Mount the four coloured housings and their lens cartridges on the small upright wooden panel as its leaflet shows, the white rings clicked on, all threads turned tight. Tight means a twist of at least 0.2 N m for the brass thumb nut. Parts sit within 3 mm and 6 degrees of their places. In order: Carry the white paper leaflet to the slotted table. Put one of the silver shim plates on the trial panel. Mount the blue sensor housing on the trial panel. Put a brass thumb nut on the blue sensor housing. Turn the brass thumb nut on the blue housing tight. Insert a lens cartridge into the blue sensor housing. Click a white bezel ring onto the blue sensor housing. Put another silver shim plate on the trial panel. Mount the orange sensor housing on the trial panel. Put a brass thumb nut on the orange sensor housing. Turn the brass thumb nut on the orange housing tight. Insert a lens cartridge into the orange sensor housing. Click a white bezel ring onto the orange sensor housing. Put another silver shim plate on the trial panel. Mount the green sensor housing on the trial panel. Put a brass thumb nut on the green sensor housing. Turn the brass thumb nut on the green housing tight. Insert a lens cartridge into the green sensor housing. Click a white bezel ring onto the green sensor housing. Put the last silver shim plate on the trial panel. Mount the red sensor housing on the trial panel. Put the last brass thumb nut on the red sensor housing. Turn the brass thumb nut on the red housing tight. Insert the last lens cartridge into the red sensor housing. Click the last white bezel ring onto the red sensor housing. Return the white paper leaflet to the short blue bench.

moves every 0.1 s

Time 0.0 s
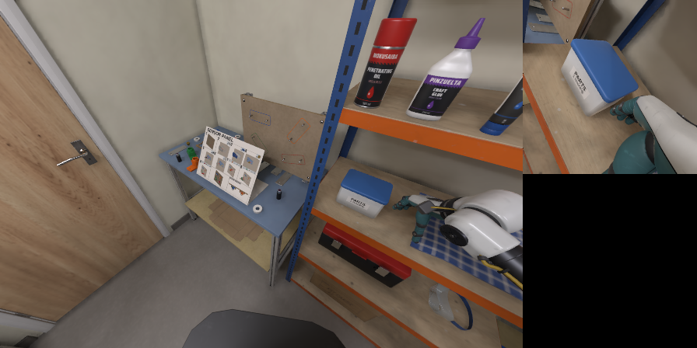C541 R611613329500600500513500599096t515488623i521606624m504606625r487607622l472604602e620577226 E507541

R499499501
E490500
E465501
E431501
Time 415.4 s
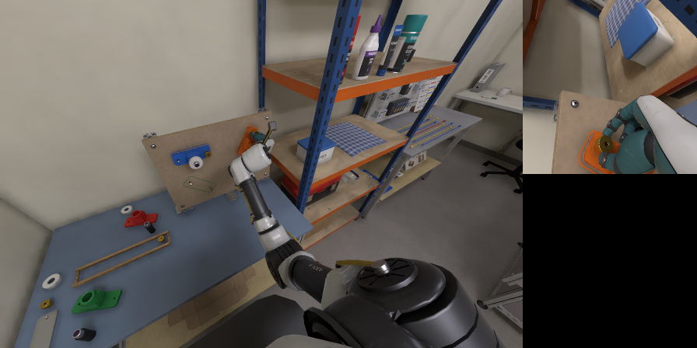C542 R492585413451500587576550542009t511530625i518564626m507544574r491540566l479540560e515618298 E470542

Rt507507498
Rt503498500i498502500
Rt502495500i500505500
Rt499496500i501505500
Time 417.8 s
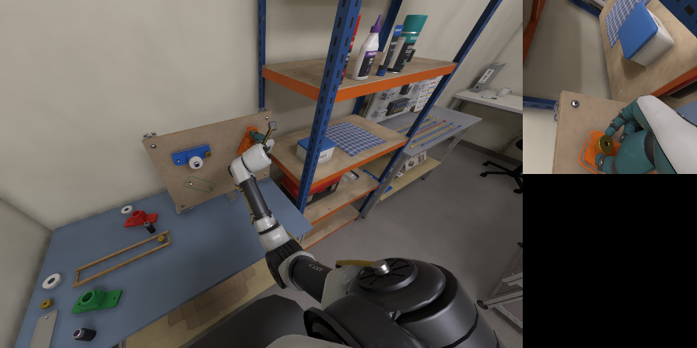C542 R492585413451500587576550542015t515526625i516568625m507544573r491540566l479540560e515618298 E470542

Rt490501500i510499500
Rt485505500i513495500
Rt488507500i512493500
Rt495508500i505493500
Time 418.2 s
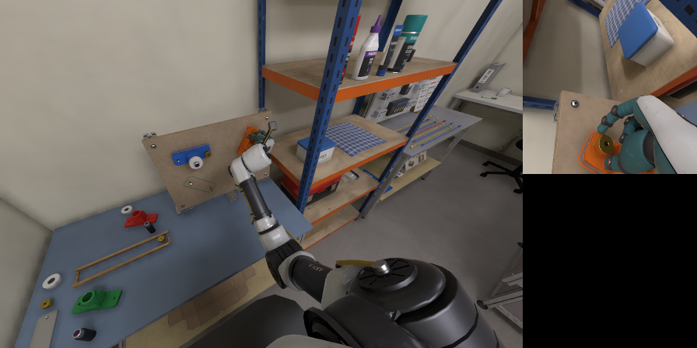C542 R492585413451500587576550542009t499530625i531563626m507544573r491540566l479540560e515618298 E470542

Rt502509500i498492499
Rt506509499i495491498
Rt507506500
Rt506504500i496495499
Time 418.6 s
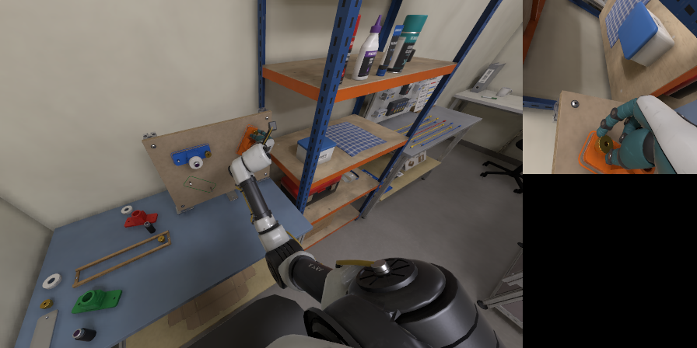C542 R492585413451500587576550542001t502535625i529559625m507544574r491540566l479540560e515618298 E470542

Rt507503500i496496499
Rt508503499i495496498
Rt509503499i494497498
Rt510503499i494496498
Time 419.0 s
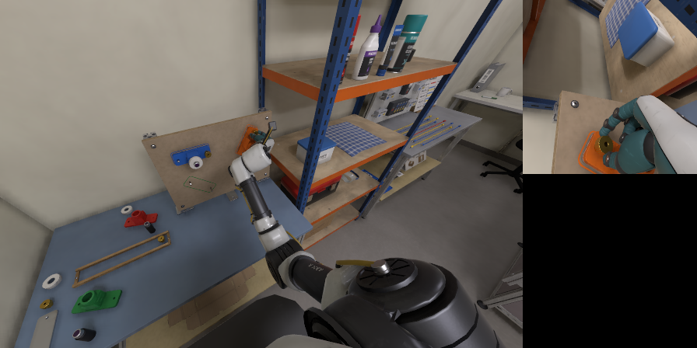C542 R492585413451500587576550542006t505532625i523562626m507544574r491540566l479540560e515618298 E470542

Rt510504499i494496498
Rt510505498i495495498
Ri495494498
Rt504500500i496500500
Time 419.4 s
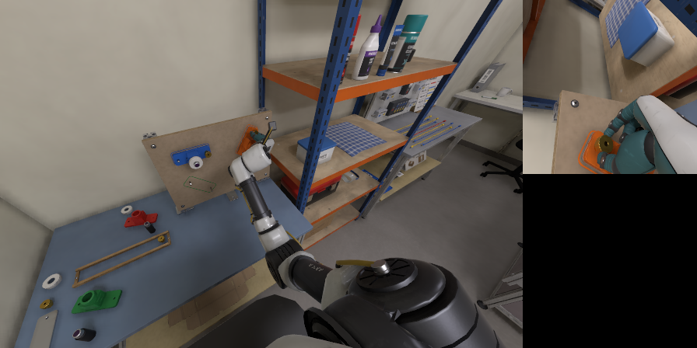C542 R492585413451500587576550542010t513529625i516564626m507544574r491540566l479540560e515618298 E470542

Rt502497500i498503500
R500498498t502496500i500505500
Rt499497500i503503500
Rt492499500i508501500
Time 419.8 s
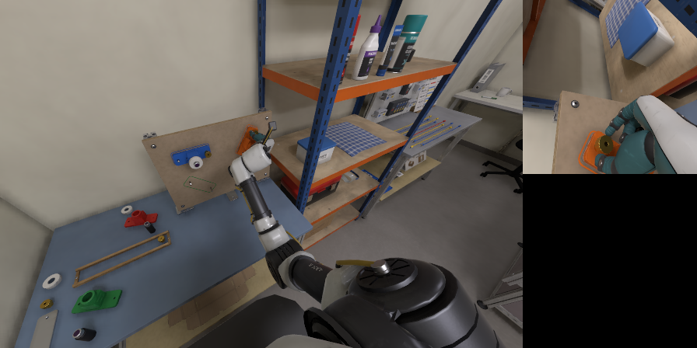C542 R492585413451500587576550542016t514525625i517569626m507544573r491540566l479540560e515618298 E470542

Rt486503500i512496500
Rt486507500i513493500
Rt492508500i508493500
Rt499508500i501493499
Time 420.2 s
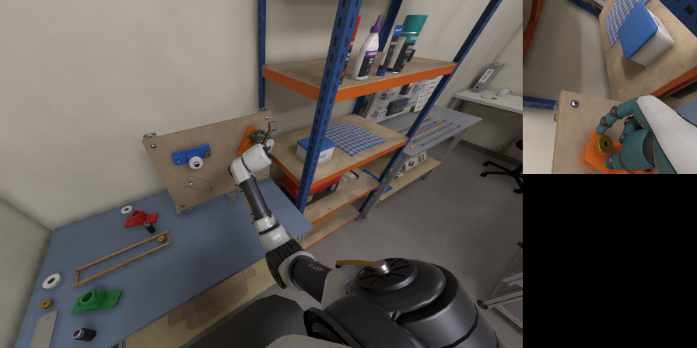C542 R492585414451500587576550542008t499531625i531562626m507544573r491540566l479540560e515618298 E470542

Rt505509499i496492498
Rt507508499i495492498
Rt507504500i496495499
Ri496496499
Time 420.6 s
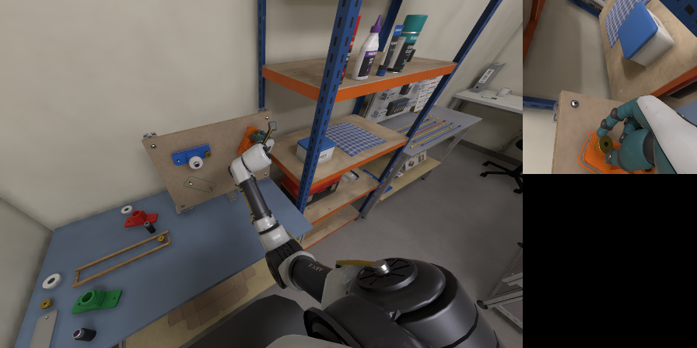C542 R492585414451500587576550542001t502535625i528559626m507544573r491540566l479540560e515618298 E470542

Rt507503500i495496499
Rt509503499i495497498
Rt510503499i494497498
Rt510504499i494496498
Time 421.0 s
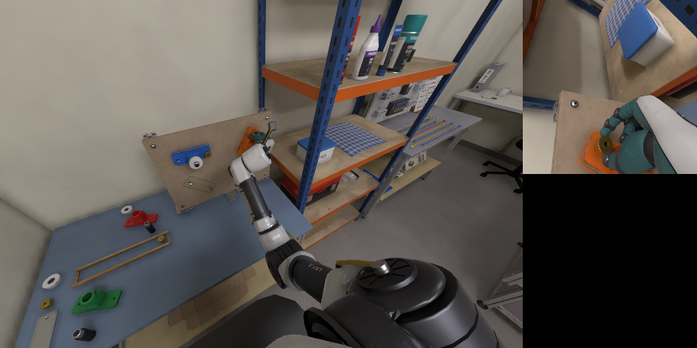C542 R492585414451500587576550542007t506531625i522563626m507544573r491540566l479540560e515618298 E470542

Rt510505499i494495498
Rt509506498i495494498
Rt508507498
Rt503498500i498502500
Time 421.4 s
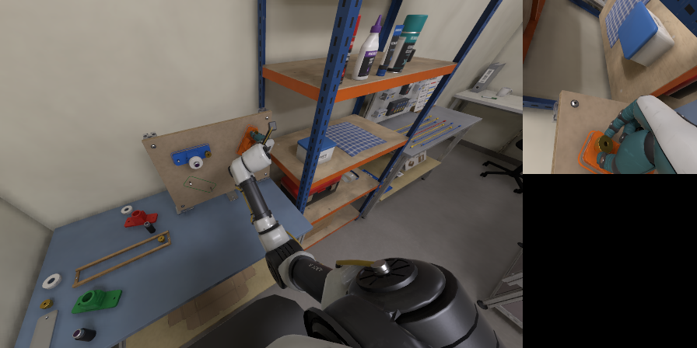C542 R492585413451500587576550542010t514529625i515564626m507544573r491540566l479540560e515618298 E470542

Rt502496500i500505500
Rt500496500
Rt495498500i505502500
Rt489502500i511498500
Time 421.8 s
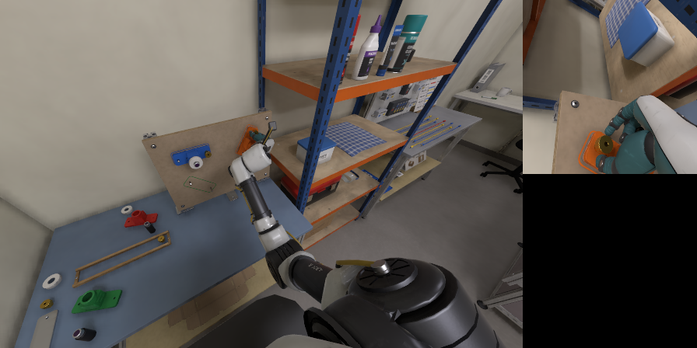C542 R492585414451500587576550542016t511525625i519568626m507544573r491540566l479540560e515618298 E470542

Rt486506500i514494500
R499498499t489508500i510492500
Rt496508499i503493499
Rt503509499i497493499
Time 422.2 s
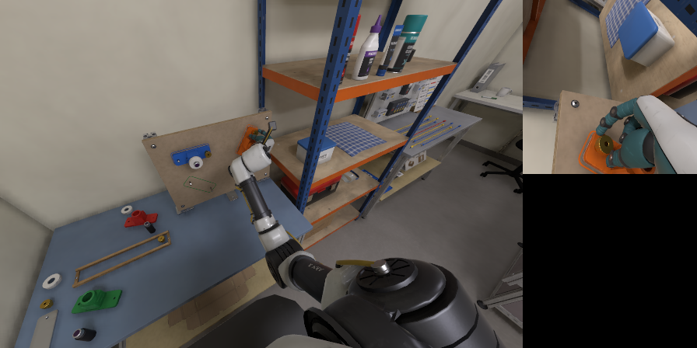C542 R492585414451500587576550542003t499534625i530560625m507544573r491540566l479540560e515617298 E470542

Rt506508499i495492498
Rt507504500i496494499
Ri497495499
Rt507503500i496496498
Rt508503500i495497498
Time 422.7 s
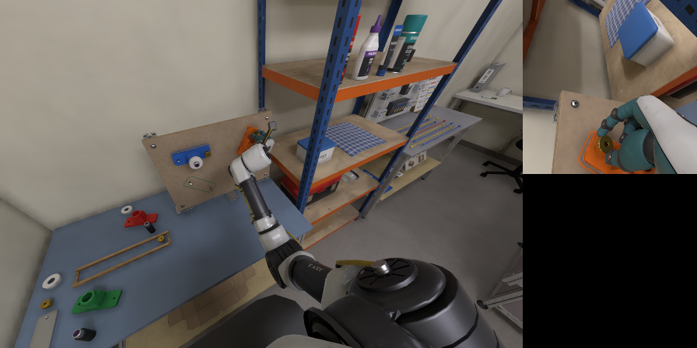C542 R492585414451500587576550542002t502535625i527559626m507544573r491540566l479540560e515617298 E470542

Rt509502499i494497498
Rt510503499i494496498
Rt510504498i494495498
Rt510505498i495494498
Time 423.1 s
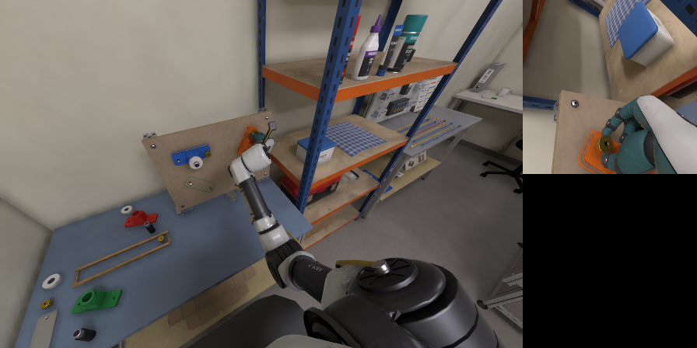C542 R492585414451500587576550542008t508531625i520563626m507544573r491540566l479540560e515617298 E470542

Rt509506498i496494498
Rt504499500i497501500
Rt503497500i499504500
Rt501496500i500505500
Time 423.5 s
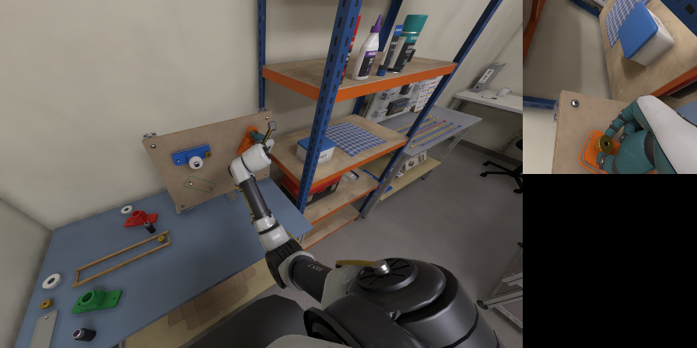C542 R492585414451500587576550542012t514528625i515566626m507544573r491540566l479540560e515617298 E470542

Rt497497500i503503500
Rt491500500i509500500
Rt486504500i513495500
Rt487507500i513493500
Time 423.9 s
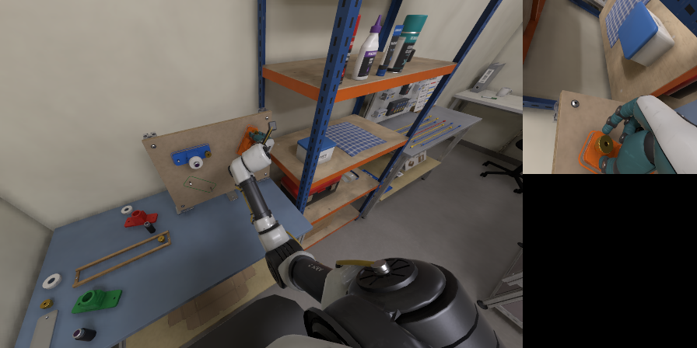C542 R492585414451500587576550542014t506526625i524567626m507544573r491540566l479540560e515617298 E470542

Rt493508500i506493500
Rt501508500i500493499
Rt506509500i495492499
Rt507508499i495492498
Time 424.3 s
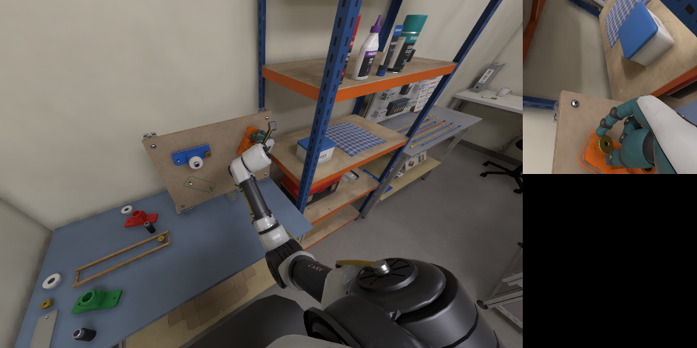C542 R492585414451500587576550542001t501535625i529559625m507544573r491540566l479540560e515617298 E470542

Rt506504500i496495499
Rt506503499i496496498
Rt508503499i496496498
Rt509503499i495497498
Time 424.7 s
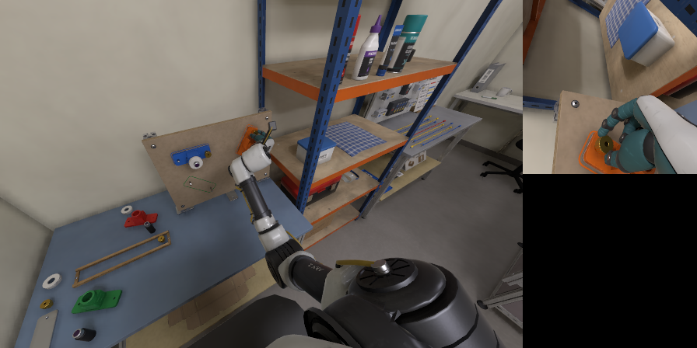C542 R492585414451500587576550542003t503534625i526560626m507544573r491540566l479540560e515617298 E470542

Rt510503499i494497498
Rt510504499i493496498
Rt510505499i494495498
Ri495494498
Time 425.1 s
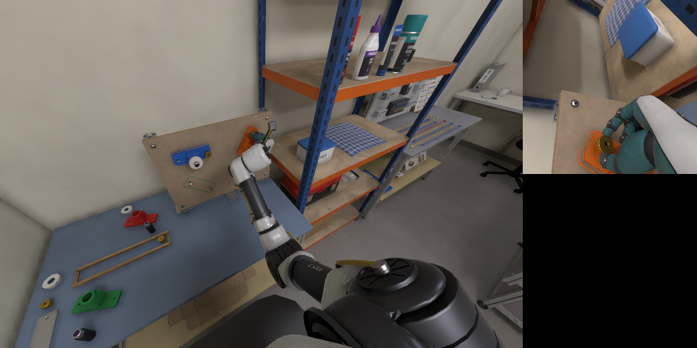C542 R492585414451500587576550542009t510530625i518564625m507544573r491540566l479540560e515617298 E470542

Rt507507498
Rt503498500i498502500
Rt502495500i500505500
Rt499496500i502504500
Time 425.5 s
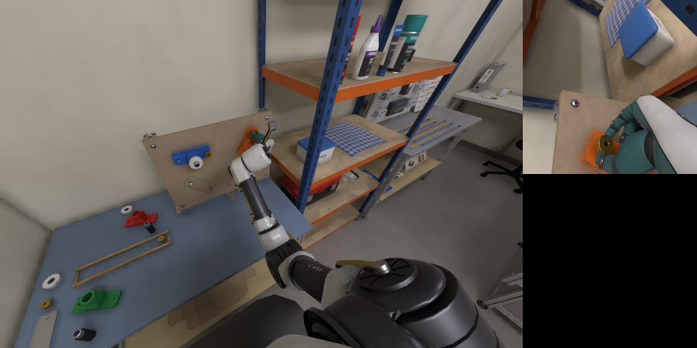C542 R492585414451500587576550542013t515527625i515566625m507544573r491540566l479540560e515617298 E470542

Rt494498500i507502500
Rt488503500i512497500
Rt486507500i513494500
Rt490508500i509492500
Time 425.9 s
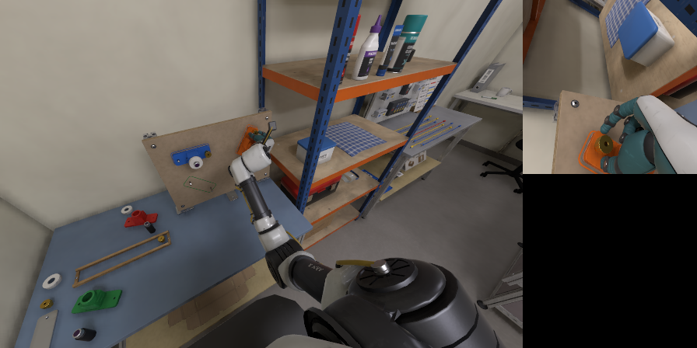C542 R492585414451500587576550542012t503527626i527565626m507544573r491540566l479540560e515617298 E470542

Rt497508499i502493499
Rt504509499i497492499
Rt507508499i495492498
Rt507504500i496495499
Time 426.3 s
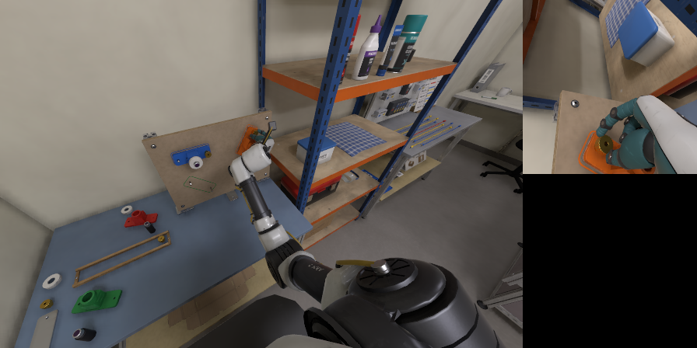C542 R492585414451500587576550542000t501536625i529558625m507544573r491540566l479540560e515617298 E470542

Ri496496499
Rt507503500i495496499
Rt509502499i495497498
Rt510502499i494496498
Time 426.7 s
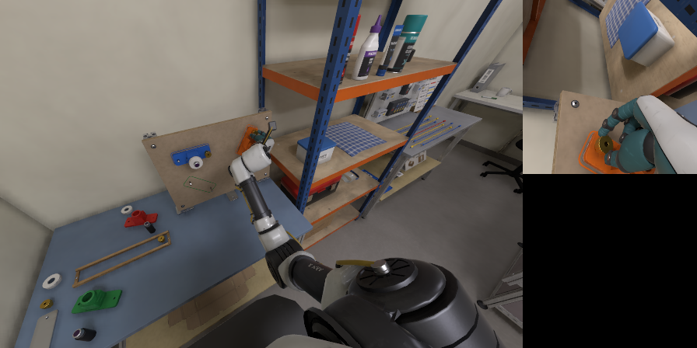C542 R492585414451500587576550542004t503534625i525561626m507544573r491540566l479540560e515617298 E470542

Rt510503499i494496498
Rt510505499i494495498
Rt509506499i495495498
Rt508506498
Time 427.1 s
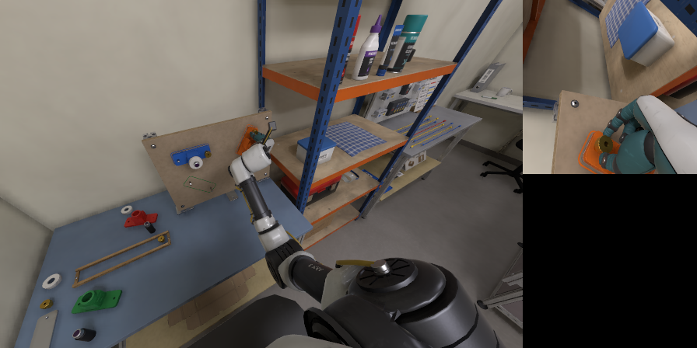C542 R492585414451500587576550542009t511530625i517564626m507544573r491540566l479540560e515617298 E470542

Rt504499500i498501500
Rt503496500i499504500
Rt501496500i500504500
Rt496497500i504503500
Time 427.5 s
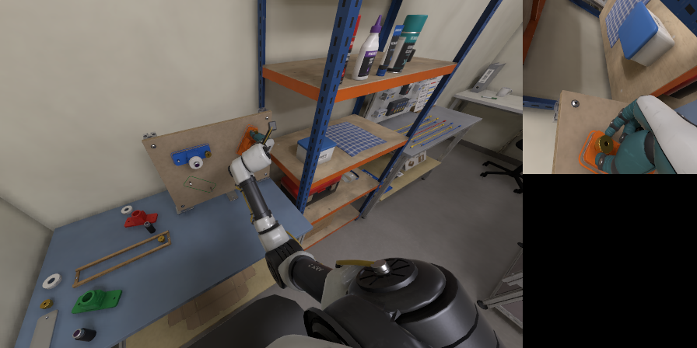C542 R492585414451500587576550542014t515526625i515567626m507544573r491540566l479540560e515617298 E470542

Rt490501500i510499500
Rt486505500i513495500
Rt487507500i511493500
Rt494508500i505493500
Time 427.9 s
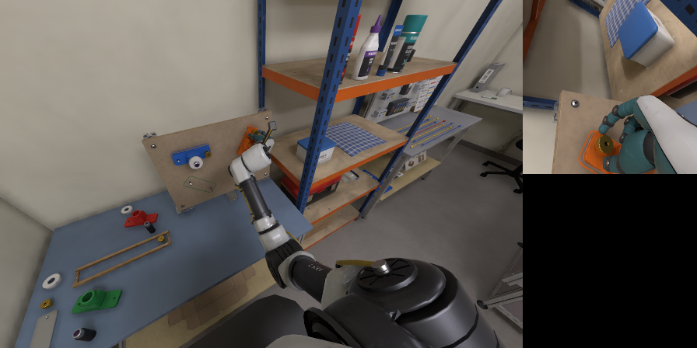C542 R492585414451500587576550542010t500529625i529564626m507544573r491540566l479540560e515617298 E470542

Rt502509500i499492499
Rt507509499i495492498
Rt507506500
Rt506503500i496495499
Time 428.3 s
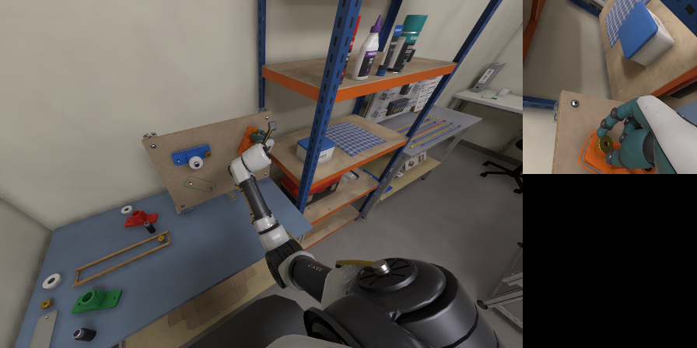C542 R492585414451500587576550542001t501535625i528559625m507544573r491540566l479540560e515617298 E470542

Rt507503500i496496499
Rt508503499i496496498
Rt509503499i495497498
Rt510503499i494497498
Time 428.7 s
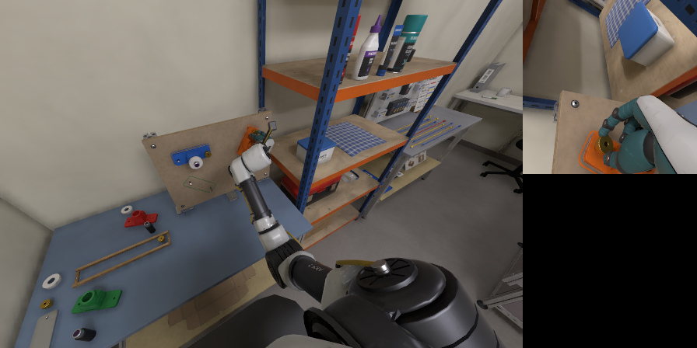C542 R492585414451500587576550542005t504532625i525561626m507544574r491540566l479540560e515617298 E470542

Rt510504499i493496498
Rt510505498i494495498
Ri495494498
Rt504500500i497500500
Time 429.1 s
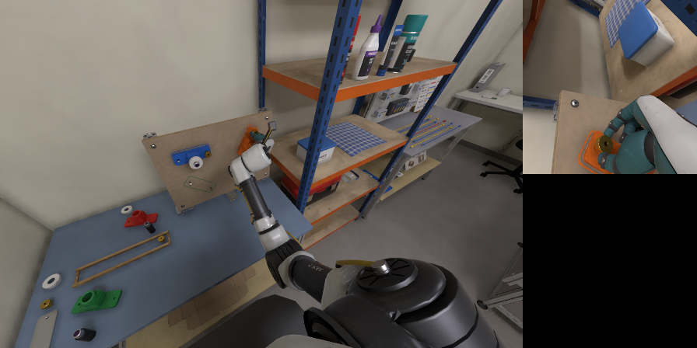C542 R492585414451500587576550542010t513529625i516564625m507544574r491540566l479540560e515617298 E470542

Rt503497500i499503500
Rt502496500i500505500
Rt499497500i503503500
Rt492499500i508501500
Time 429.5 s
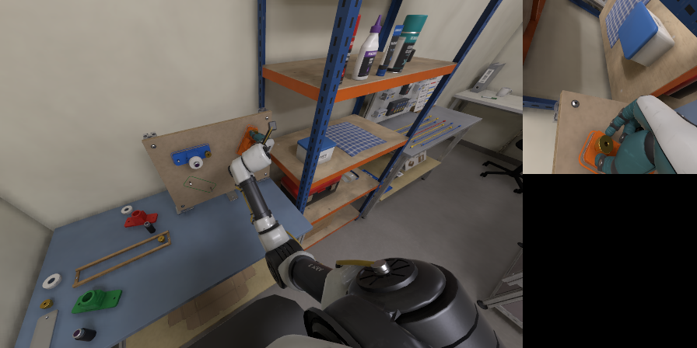C542 R492585414451500587576550542016t515525625i516568626m507544573r491540566l479540560e515617298 E470542

Rt486504500i512496500
Rt486507500i513493500
Rt492508500i508493500
Rt500508499i501493499
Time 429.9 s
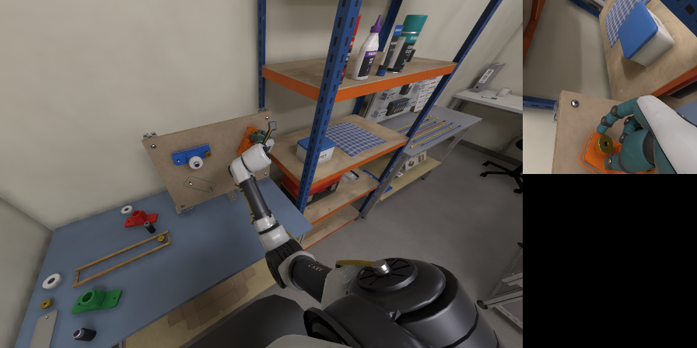C542 R492585414451500587576550542008t499530625i531562626m507544573r491540566l479540560e515617298 E470542

Rt505509499i496492498
Rt507508499i495492498
Rt506504500i496495499
Rt506503500i496496499
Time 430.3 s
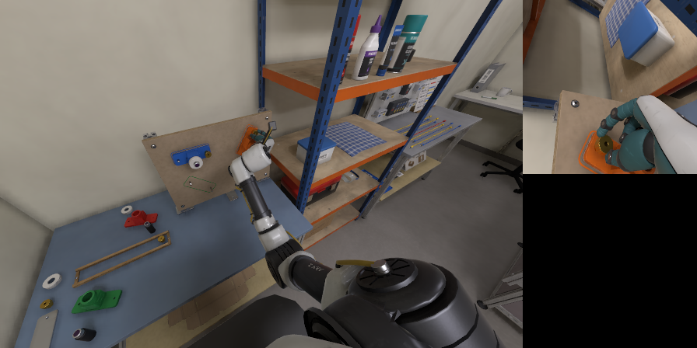C542 R492585414451500587576550542001t502535625i528559626m507544573r491540566l479540560e515617298 E470542

Rt507502500i495496499
Rt509502499i495497498
Rt509503499i494497498
Rt510504499i494496498
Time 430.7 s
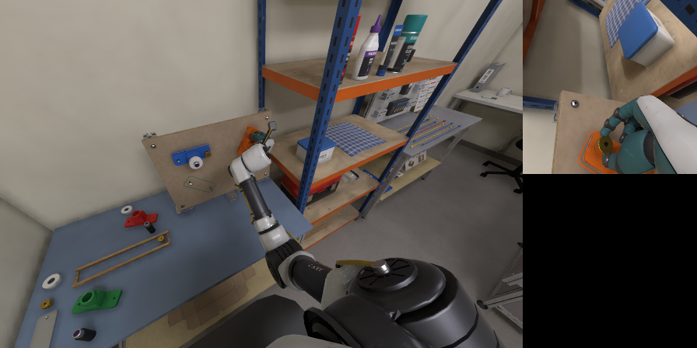C542 R492585414451500587576550542007t506531625i522562626m507544573r491540566l479540560e515617298 E470542

Rt510505499i494495498
Rt509506498i495494498
Rt508507498i497494498
Rt504499500i498502500
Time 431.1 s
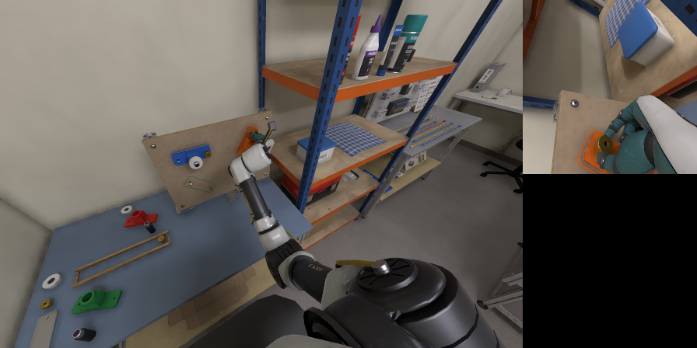C542 R492585414451501587576550542010t513529625i516564625m507544573r491540566l479540560e515617298 E470542

Rt502496500i499505500
Rt501496500i501504500
Rt495498500i505502500
Rt489502500i511498500
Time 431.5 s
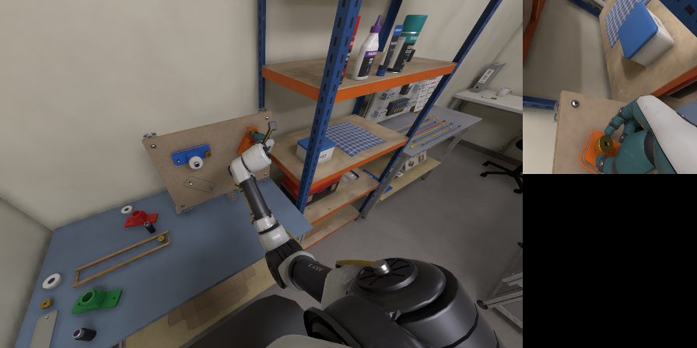C542 R492585414451500587576550542016t512525625i519568626m507544573r491540566l479540560e515617298 E470542

Rt485506500i513494500
Rt489508500i510493500
Rt496508499i504493499
Rt503508500i498492499
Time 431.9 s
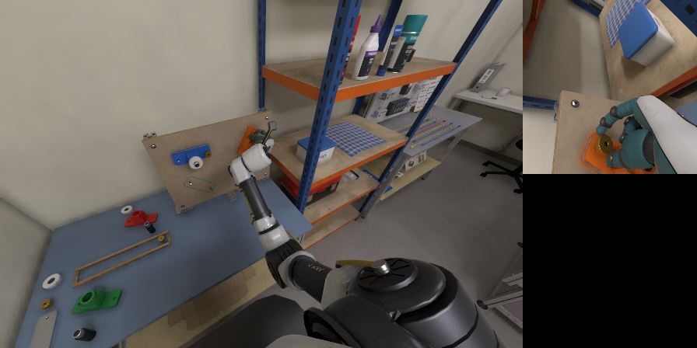C542 R492585414451500587576550542003t499534625i530560625m507544573r491540566l479540560e515617298 E470542

Rt507508499i495492498
Rt507504500i496495499
Ri496496499
Rt507503500i496496499
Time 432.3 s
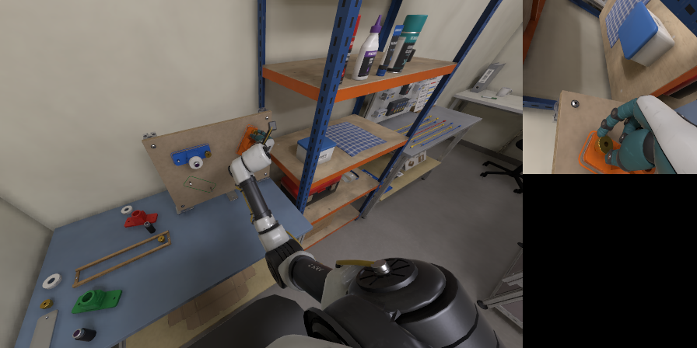C542 R492585414451500587576550542002t502535625i527559626m507544573r491540566l479540560e515617298 E470542

Rt508503499i495497498
Rt509503499i494497498
R499498499t510503499i494496498
Rt510504498i494496498
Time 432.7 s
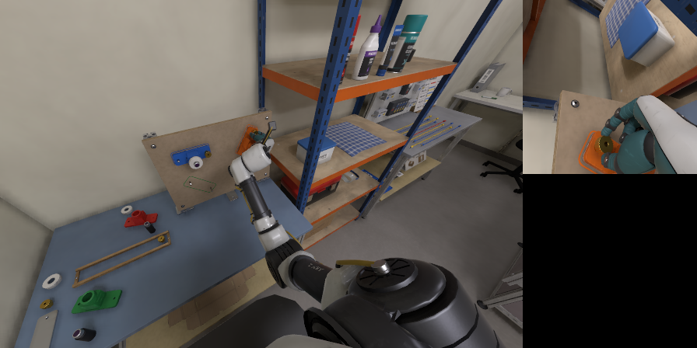C542 R492585414451500587576550542008t508530625i521563626m507544573r491540566l479540560e515617298 E470542

Rt510506498i495495498
Ri496494498
Rt504500500i497501500
Rt503497500i499504500
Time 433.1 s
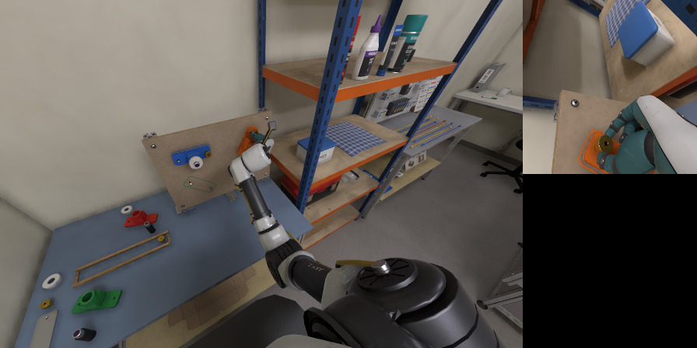C542 R492585414451500587576550542011t513528625i515565625m507544573r491540566l479540560e515617298 E470542

Rt502496500i500505500
Rt498497500i504503500
Rt491500500i509500500
Rt486504500i513495500
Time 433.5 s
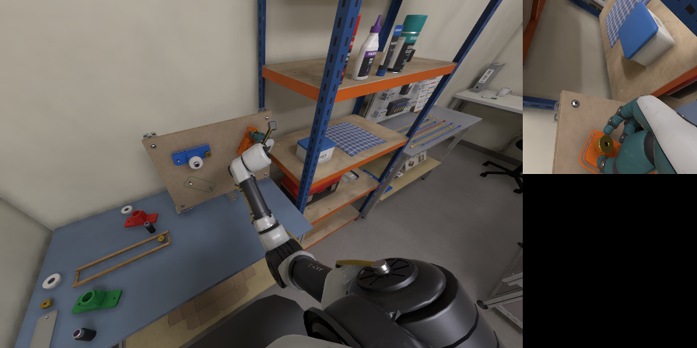C542 R492585414451500587576550542015t509526625i522568625m507544573r491540566l479540560e515617299 E470542

Rt486507500i512493500
Rt493508500i506493500
Rt501508500i500493499
Rt506509500i495492499
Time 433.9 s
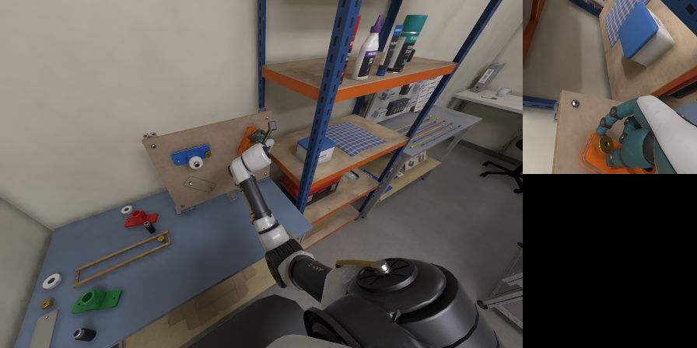C542 R492585414451500587576550542002t500535625i530559625m507544573r491540566l479540560e515617298 E470542

Rt506508499i495492498
Rt506504500i496495499
Rt507503500i497496499
Rt508502499i496497498
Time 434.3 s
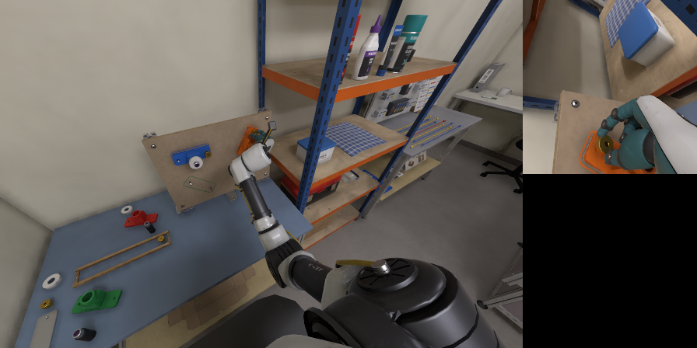C542 R492585414451500587576550542002t502534625i527559626m507544573r491540566l479540560e515617299 E470542

Rt509503499i495497498
Rt510503499i494497498
Rt510504499i494496499
Rt510505498i494495498
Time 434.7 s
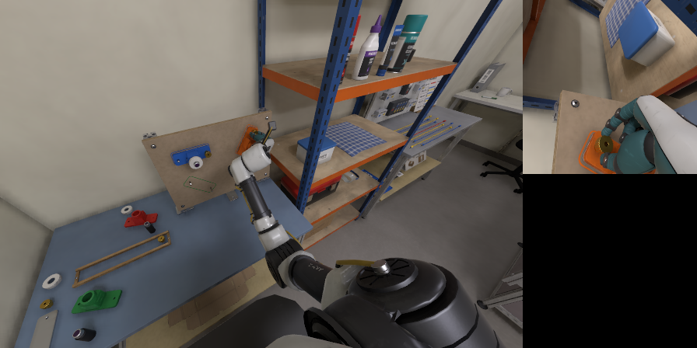C542 R492585414451500587576550542009t509530625i520563626m507544573r491540566l479540560e515617298 E470542

Ri495494498
Rt507507498i497494498
Rt503498500i498503500
Rt501496500i499505500
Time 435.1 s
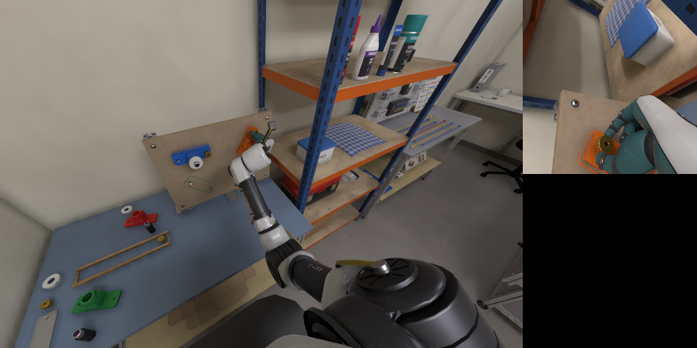C542 R492585414451500587576550542012t514528625i515565626m507544573r491540566l479540560e515617298 E470542

Rt499496500i501504500
Rt493499500i506502500
Rt488503500i512497500
Rt486507500i514494500
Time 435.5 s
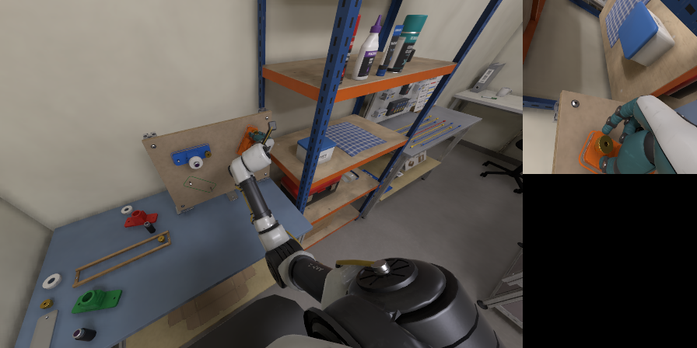C542 R492585414451500587576550542014t505527625i525567626m507544573r491540566l479540560e515617298 E470542

Rt491508500i509493500
Rt498508499i502493499
Rt505509500i497492499
Rt506508499i495492498
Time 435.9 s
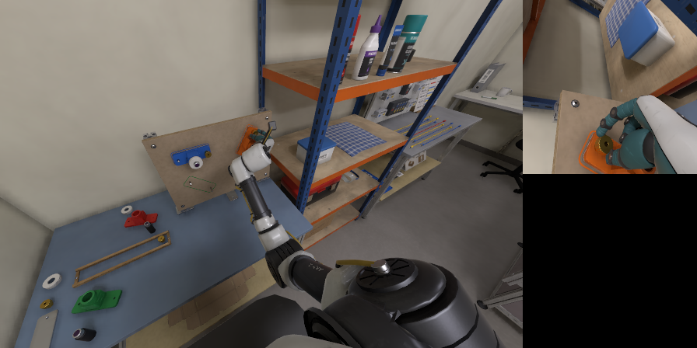C542 R492585414451500587576550542001t501535625i529558625m507544573r491540566l479540560e515617299 E470542

Rt506504500i496495499
Rt506503500
Rt507502500i496496499
Rt509502499i495497498
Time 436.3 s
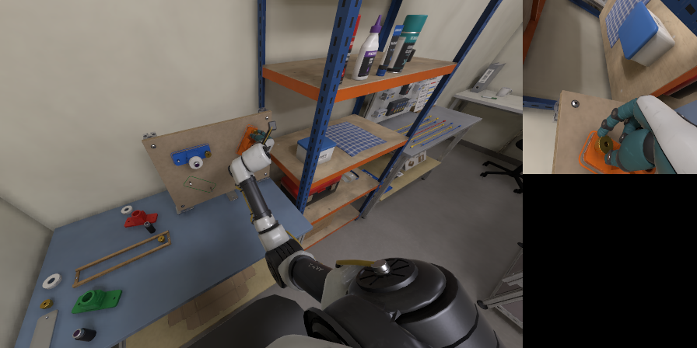C542 R492585414451500587576550542003t503534625i526560626m507544573r491540566l479540560e515617298 E470542

Rt510502499i494497498
Rt510503499i494497498
Rt510505499i494496498
Rt509506498i495495498
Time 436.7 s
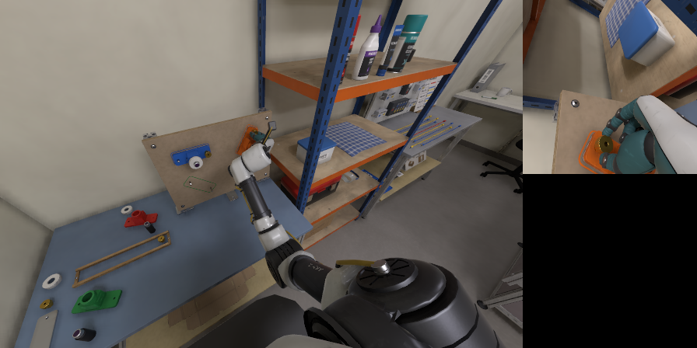C542 R492585414451500587576550542009t509530625i520563626m507544573r491540566l479540560e515617298 E470542

Rt508507498i496494498
Rt504499500i497501500
Rt502496500i499504500
Rt501496500i500505500
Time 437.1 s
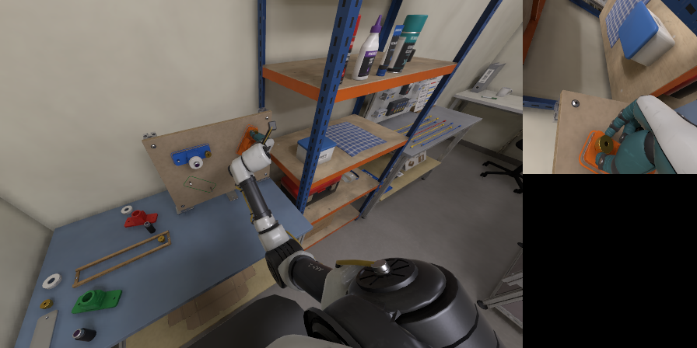C542 R492585414451500587576550542013t515527625i515566625m507544573r491540566l479540560e515617298 E470542

Rt496497500i504503500
Rt490501500i510499500
Rt486505500i514495500
Rt488508500i512493500
